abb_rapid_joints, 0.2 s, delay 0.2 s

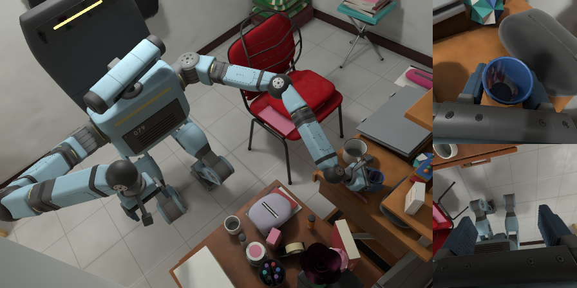R joints 127 34 -100 89 -60 101 -125, 578 -195 418, 0 0 -100, 0 -100 0, 94. L joints 89 29 -117 49 35 -61 -78, 890 501 62, 58 70 -42, 77 -64 0, 54. Torso joints 128. Camera 1093 -133 1191, -56 22 -80, 60 77 -21
T_ROB_R: MoveAbsJ [126.7,34.2,-100.5,89.1,-59.9,101.1,-125.0], vmax, fine, tool0;
T_ROB_R: g_MoveTo 94.0;
T_ROB_L: MoveAbsJ [88.6,29.0,-116.7,49.3,35.3,-61.4,-78.5], vmax, fine, tool0;
T_ROB_L: g_MoveTo 54.1;
Set_torso [127.6];

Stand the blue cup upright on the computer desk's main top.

T_ROB_R: MoveAbsJ [126.7,34.2,-100.5,89.0,-59.9,101.1,-125.0], vmax, fine, tool0;
T_ROB_L: MoveAbsJ [88.0,28.9,-116.6,49.1,35.0,-61.1,-78.1], vmax, fine, tool0;
T_ROB_L: g_MoveTo 44.4;
